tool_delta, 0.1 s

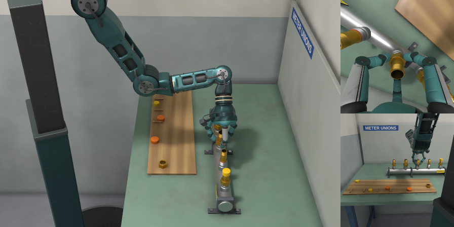R 186 1031 1225, 0 100 0, -8 0 100, 34, tips 0 -25 151, 22 13 152, -22 12 152. Base. Camera 1960, 0 60 80, 100 0 0

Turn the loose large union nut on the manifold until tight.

R500500499499500465501t500499500i501500500m499500500 B500500500
